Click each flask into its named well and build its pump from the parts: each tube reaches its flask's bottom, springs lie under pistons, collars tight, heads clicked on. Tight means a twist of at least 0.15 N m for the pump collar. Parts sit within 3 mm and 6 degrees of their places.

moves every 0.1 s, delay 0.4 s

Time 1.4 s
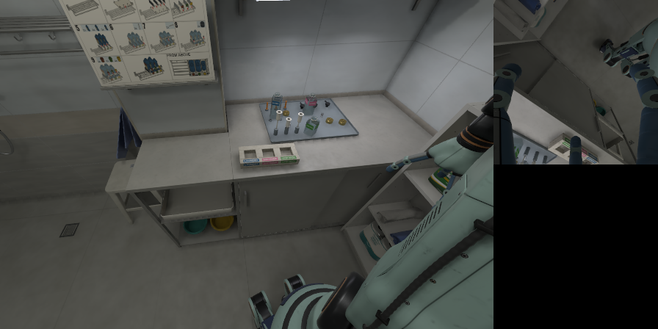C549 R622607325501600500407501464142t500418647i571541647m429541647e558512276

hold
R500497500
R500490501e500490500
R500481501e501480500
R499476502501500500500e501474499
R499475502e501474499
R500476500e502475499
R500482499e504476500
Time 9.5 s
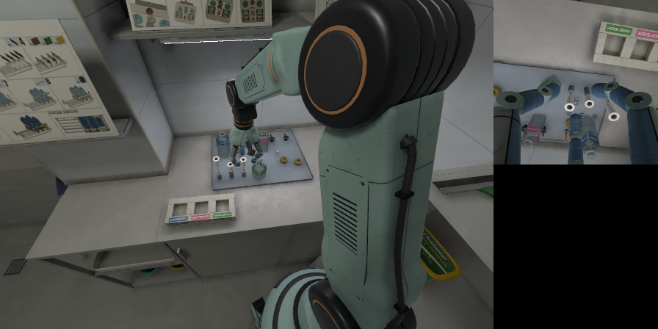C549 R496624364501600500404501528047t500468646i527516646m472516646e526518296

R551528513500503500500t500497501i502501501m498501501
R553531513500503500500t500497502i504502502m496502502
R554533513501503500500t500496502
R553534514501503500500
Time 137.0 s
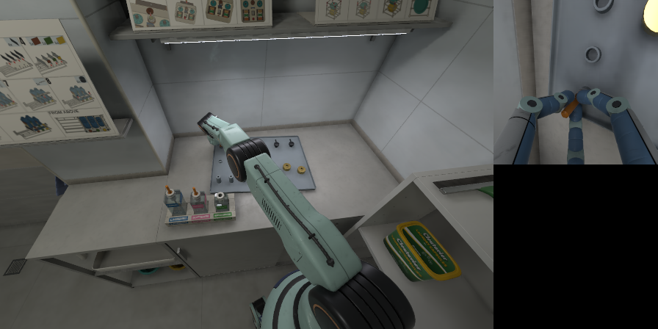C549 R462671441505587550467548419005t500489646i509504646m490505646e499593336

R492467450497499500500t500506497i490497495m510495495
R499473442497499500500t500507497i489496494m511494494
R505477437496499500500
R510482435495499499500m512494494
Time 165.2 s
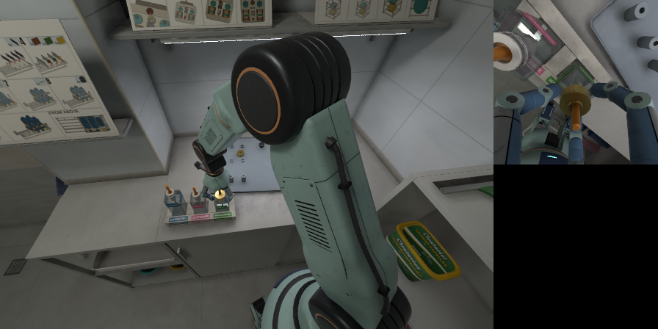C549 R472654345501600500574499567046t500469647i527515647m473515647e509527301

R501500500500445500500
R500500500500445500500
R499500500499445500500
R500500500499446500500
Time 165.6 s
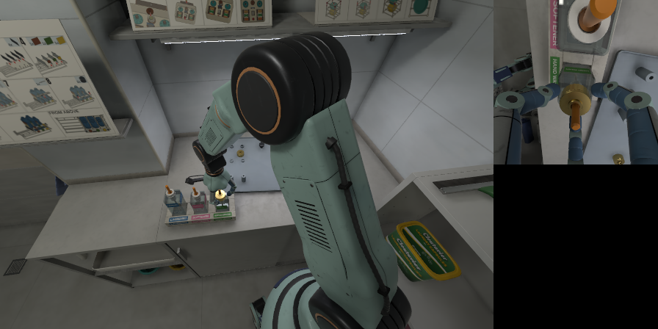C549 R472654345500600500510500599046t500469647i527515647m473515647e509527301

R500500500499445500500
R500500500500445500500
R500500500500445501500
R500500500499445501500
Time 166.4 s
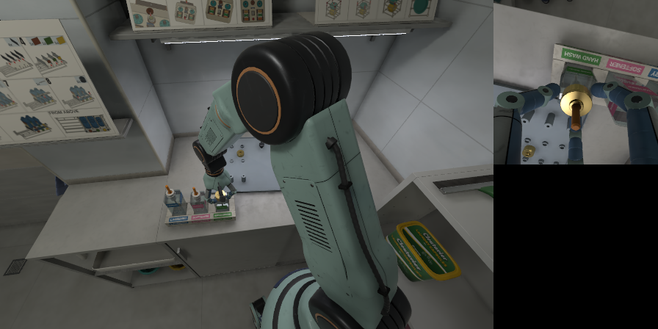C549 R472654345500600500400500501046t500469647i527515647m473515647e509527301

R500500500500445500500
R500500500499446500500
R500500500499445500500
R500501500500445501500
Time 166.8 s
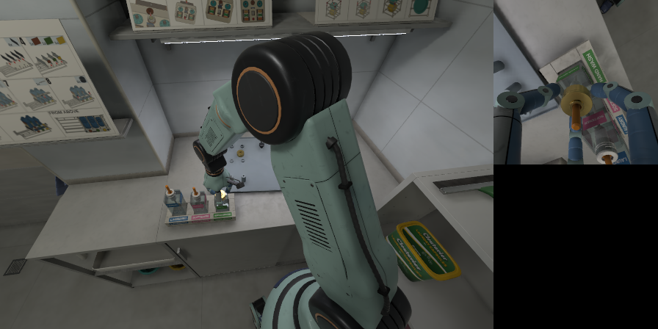C549 R472654345500600500433500426046t500469647i527515647m473515647e509527301

R500500500500449501500t500505500i495498500m505497500
R500500500500468500500
R500500500t500505500i495497500m505497500
R500500500500498500500t500505500i495497500m501500500
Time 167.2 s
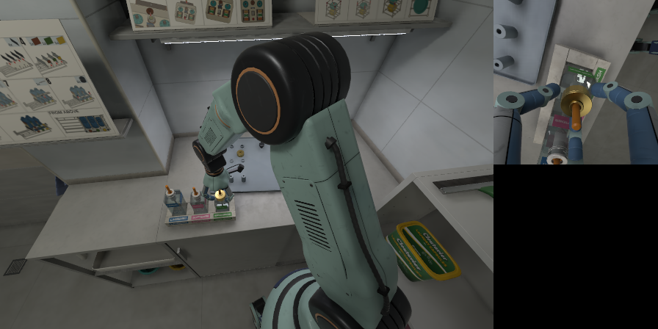C549 R472654345501600500510500400046t500469647i527515647m473515647e509527301

Rt500503500i500499500m501500499
Rt500512495i484491492m518491492
Rt500522489i472484483m530483482
Rt500523488i470483481m532482481
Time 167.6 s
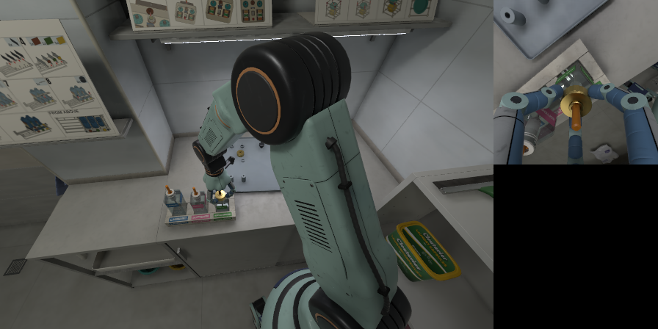C549 R472654345500600501547500412037t500474647i523513647m476513647e509527301

Rm531483481
hold
hold
R501500499500523500500
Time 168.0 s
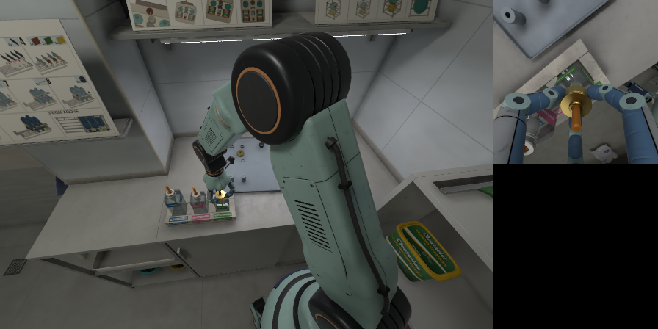C549 R472654345500600500547500412033t500476646i521512646m477512646e509527301

R501502499500547500500
R501502500500554500500t500523488i469484480m532482480
R501503500500555499500t500526485i465482476m535480476
R501503499500555499500t500529483i462480472m538478472
R501503499500555499500t500530482i461479470m539477470
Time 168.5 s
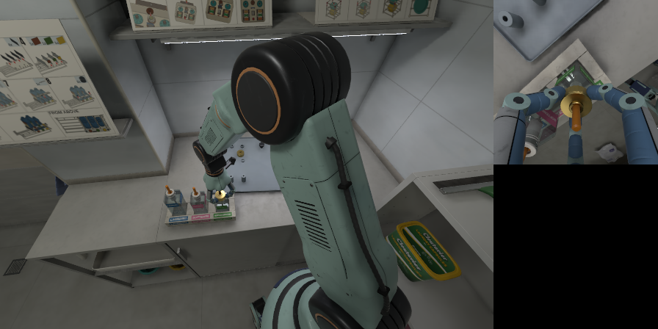C549 R472654345500600500524500403033t500477646i522512646m478512646e509527301

R501503499501554499500
R501503499501555499500
R501503499500555500500
R501503499500555500500
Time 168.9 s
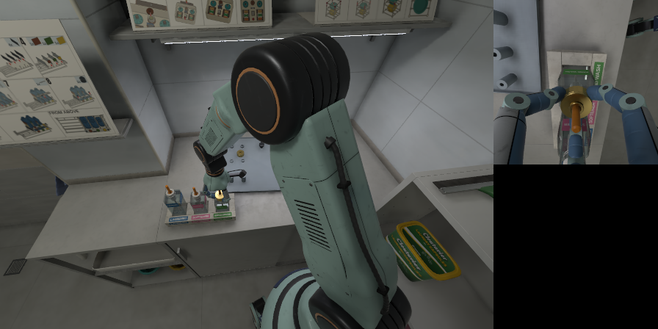C549 R472655345500600500445500417032t500477645i521512646m478513646e509527301

R500503499500555499500
R500503499500555499500
R500503499500555499500
R500503499500555499500
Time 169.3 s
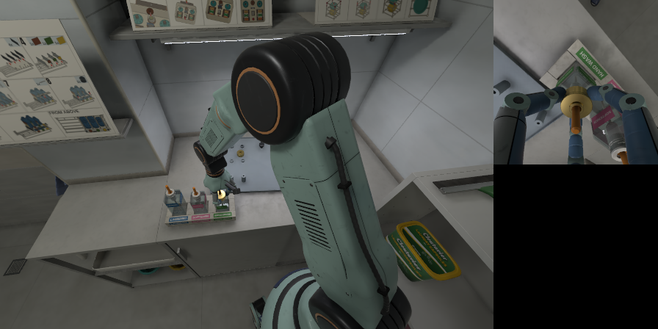C549 R472655345500600500401500485032t500478645i521513646m478513646e509527301

R500503499500555499500
R500503500500555499500
R500503500500555499500
R500503500500555500500
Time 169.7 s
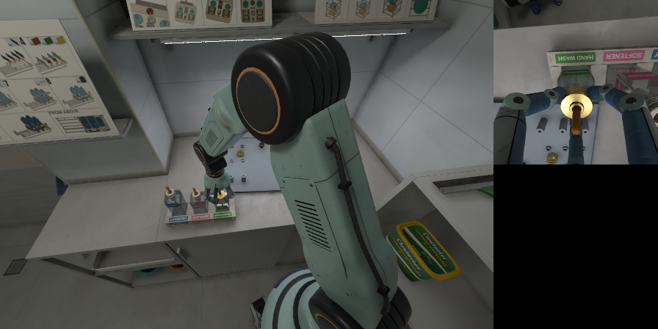C549 R472655344500600500423500563032t500478645i521513646m478513646e509527301

R500503500500555500500
R500503500500555499500
R500503500500555499500
R501503500500555499500
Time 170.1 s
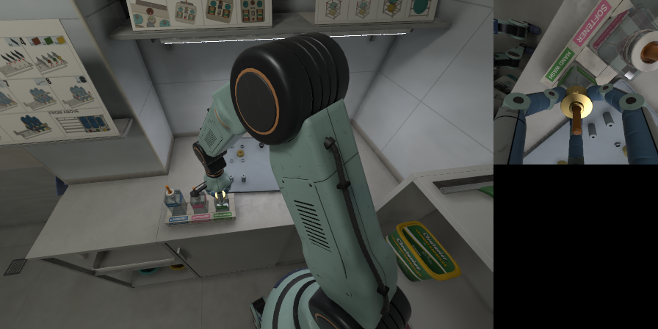C549 R472655344500600500495500600032t500478645i521513646m479513646e509527301

R501503500500555500500
R501503500500555500500i461480471
R501503500500555499500
R501503500500555499500
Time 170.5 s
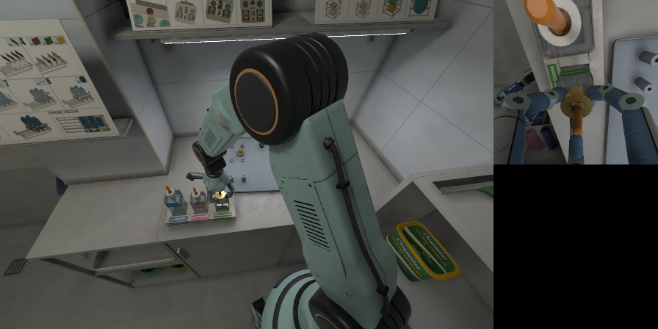C549 R471655345500600500577500564032t500477645i521512646m479513646e508527301

R501503500500555500500
R501503500500551500500
R501503500500531499500
R501503500500511499500i460481470m538476470
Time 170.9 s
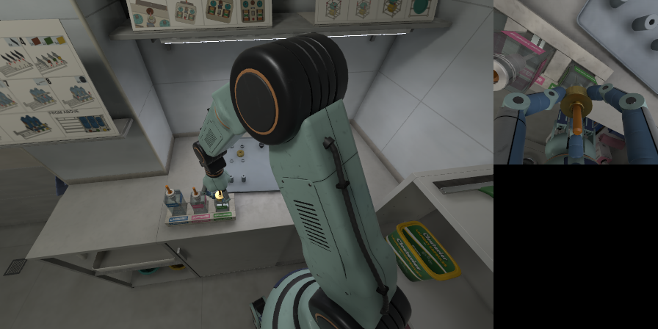C549 R471655345500600500600500496032t500477645i521512646m479513646e508527301

R501503499500502500500
hold
hold
R501502499t500523488i469484480m531482480
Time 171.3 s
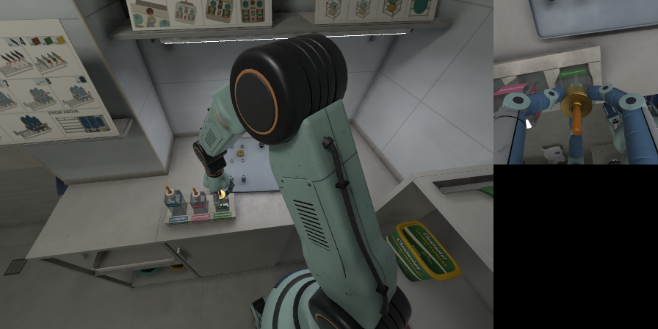C549 R472655345500600500580500440032t500477645i521513646m478513646e508527302

R501501499t500508497i488494495m512493495
Rt500499500i501500500m499500500
R500500500t500498500i502502500m498502500
R500499500t500496500i503503500m497502500
R500499499500495500500
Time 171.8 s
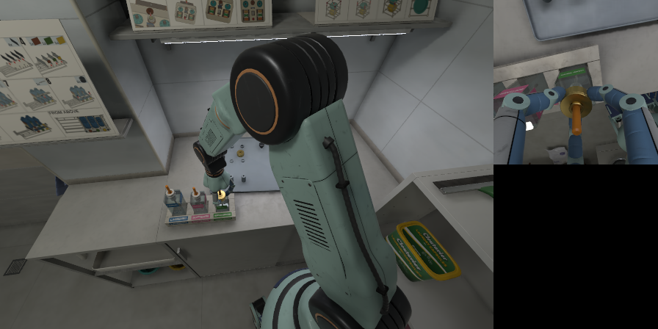C549 R472655345500600500580500440034t500476646i521513646m477512646e509527301

R501499499500475500500m498501500
R501500500500453500500t500498500i502501500m499501500
R500500500499444500500i502500500m499501500
R500500500499442500500t500498500
R500500500499442501500i502500500
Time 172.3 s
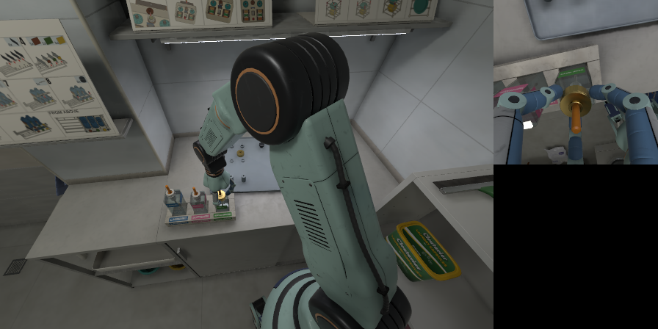C549 R472655345500600500589500454042t500471646i524516646m474514646e509527301

R500501500499441501500m500501500
R500501500500441501500
R500500500500441500500
R500499500500441500500
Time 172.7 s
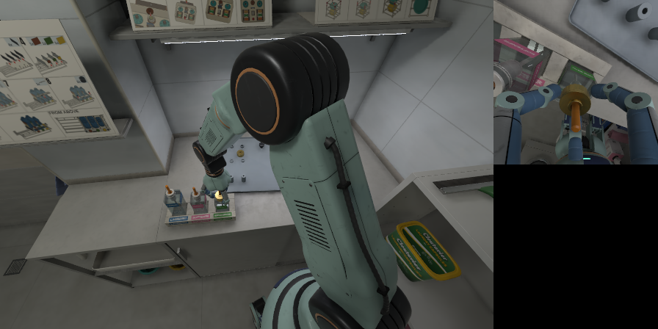C549 R472655345501600500596499527045t500469646i526516646m473515646e509527301

R500500500499442500500
R500500500499442500500
R500500500499441500500
R500500500499441501500
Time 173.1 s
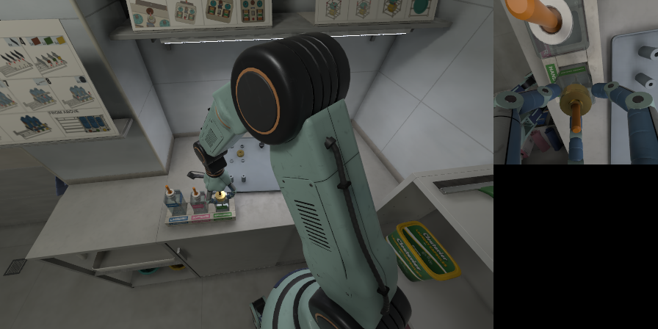C549 R472655345501600501539499592046t500469646i527516646m473516646e509527301

R500501500499446501500t500503500i497498500m504497500
R500500500500467500500
R500500500500488500500t500503501i497498501m504497500
Rt500503501i497498501m504498500
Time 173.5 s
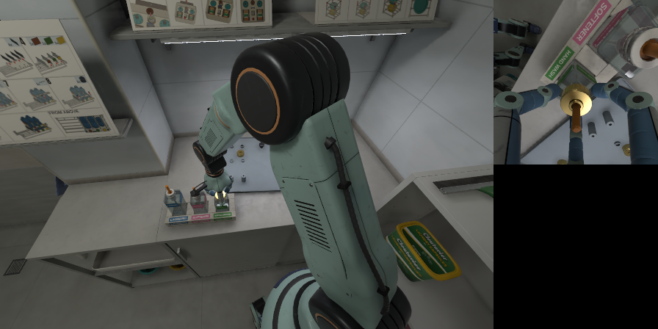C549 R472655345501600500453500588046t500469646i527516646m473516646e509527301

Rt500504500i496498500m504498500
Rt500505500i495497500m500501500
Rt500506498i492495497m508496497
Rt500518492i476486487m524486487
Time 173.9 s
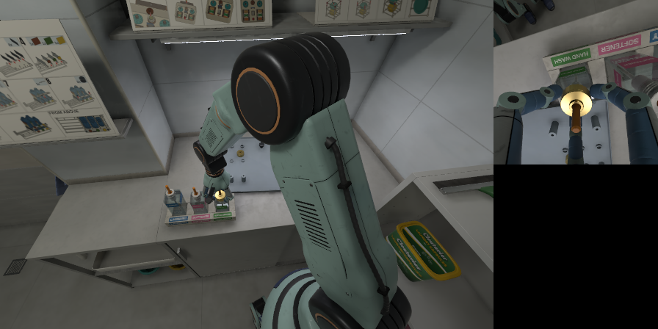C549 R472655345500600500422500562039t500472646i525514647m477513647e509527301

Rt500524487i469482480m531482480
Rt500523488m530483481
hold
Rt500522489m529483482
hold
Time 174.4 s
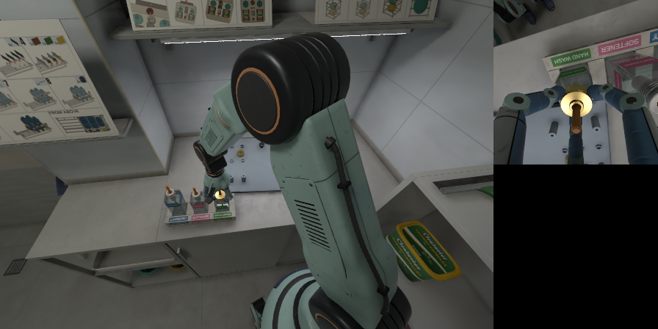C549 R472655345500600500422500562033t500476646i522513647m479512646e509527301

hold
R500501500500521500500
R500502500500543499500
R499502500501550499500t500523488i468484480m530482480
R499503499501550500500t500526486i464482476m533479476
R499503500500550500500t500529483i462480472m536478472
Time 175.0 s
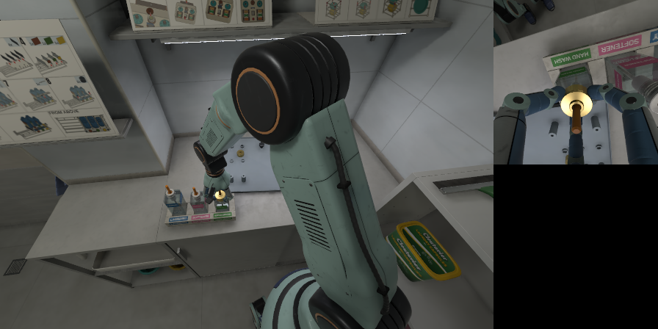C549 R472655345500600500437500578032t500477646i523512646m480513646e509527301

R499503500500550500500t500530482i461479470m538477470
R499503500500550499500
R499503500500549499500i461479471
R499503501501538500500
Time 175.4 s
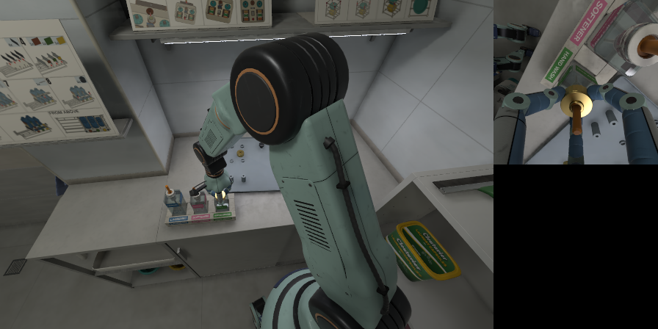C549 R472655345500600500499500600032t500477646i522512646m480512646e508527301

R500503501501526500500
R500503501500520500500
R500503501500519500500
R500502501500519500500
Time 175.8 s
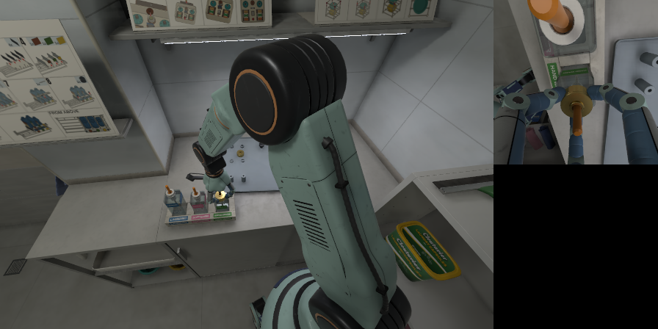C549 R472656345500600500562500578032t500477645i522512646m480512646e508527301

R500502501500519500500
R499503501500519500500i460481471m536476470
R499502501500518500500
R499502502500514500500i458484471m534473471
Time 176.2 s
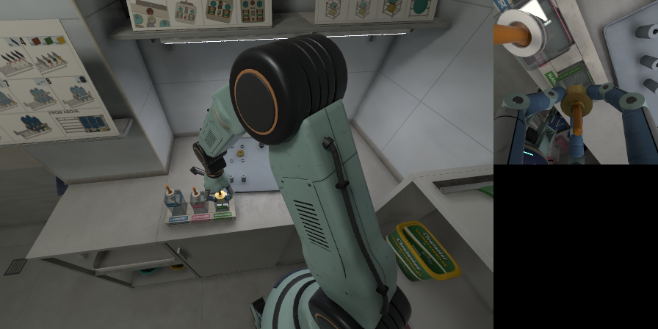C549 R472656345500600500584500553032t500477645i523511646m481513646e508527301

R500500501500498500500
Ri457487471m532471471
hold
hold
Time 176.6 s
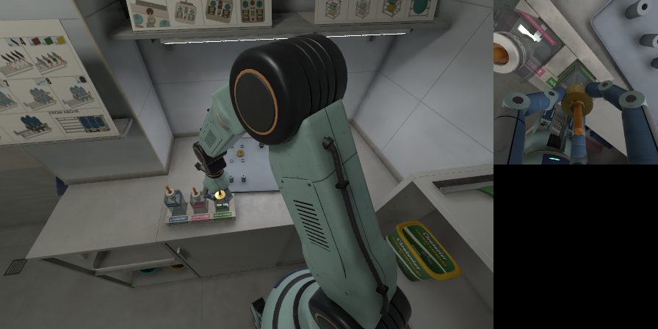C549 R472656344500600500594500535032t500477645i524509646m483516645e508527302

hold
R500501500t500524487i463486476m530477477
R500502500t500510496i485495494m512489494
Rt500499500i501500500m499500500
Rt500497500i502502500m498501500
R499503500t500496500i503503500m496502500
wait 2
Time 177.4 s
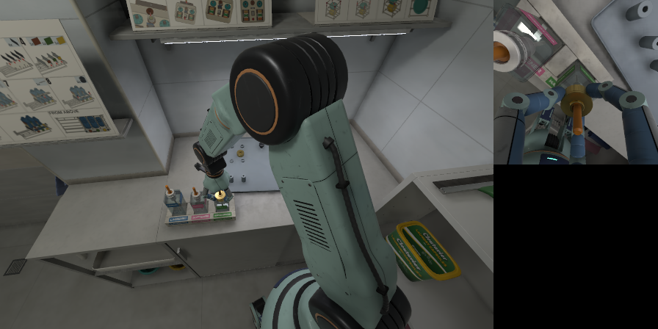C549 R472656344500600500591500540034t500476646i525510646m481515646e508527301

Rt500499500i501501500m497500500
R501498500t500493500i504504500m493502500
R501490500t500493501i504505501m493501501
R500481500m494501501
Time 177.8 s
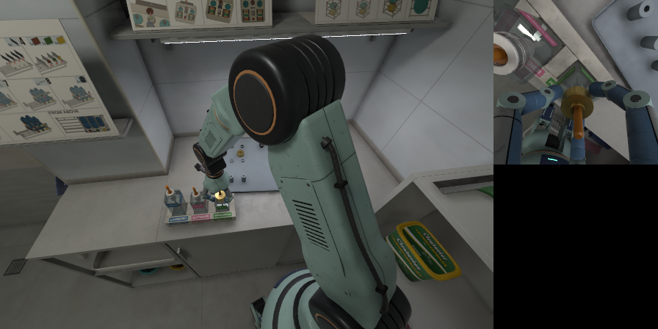C549 R471656344500600500592500540042t500472646i527512646m477517646e508528302

R500475500i501502500
R500473500t500499500
R501473501
R504474503500499500500
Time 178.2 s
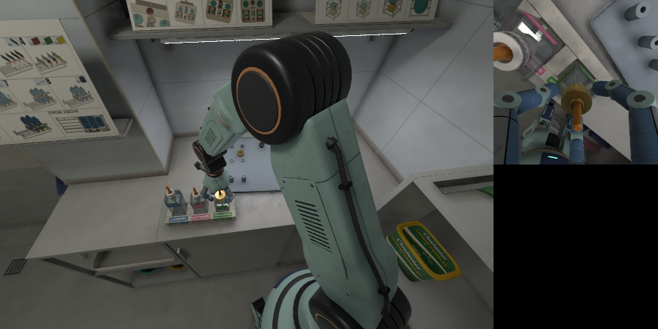C549 R472652344500600500592500540054t500465646i531517647m470518647e510525299

R512478509499496500500
R521483516499492500500
R533491525500484500500
R543498533500475500500
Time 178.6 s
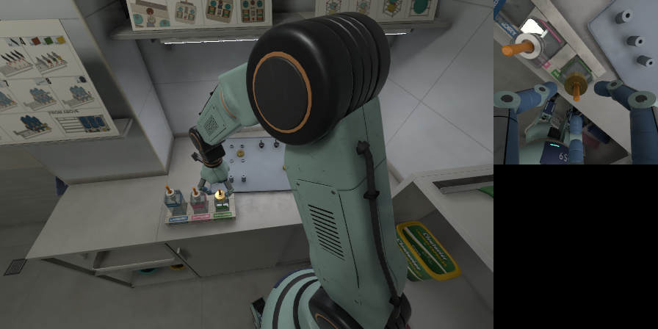C549 R472640345500600501591500541055t500464646i531517646m469518647e515521294

R549506537500470500500
R550512538500469500500
R549515537500468500500
R550518537501467500500
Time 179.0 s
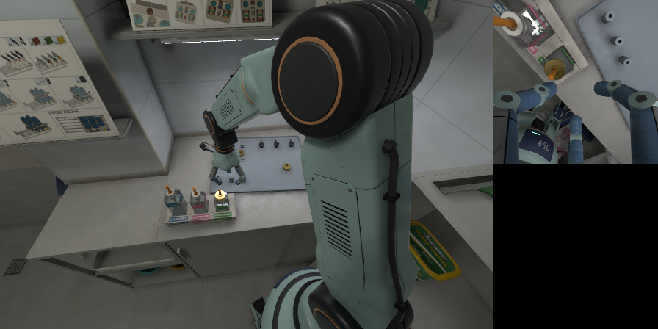C549 R486635355500600500579500561055t500464646i531517646m469518647e521519296

R549521537501467500500
R549523537501467500500
R548525536501467499500
R547526536501468499500
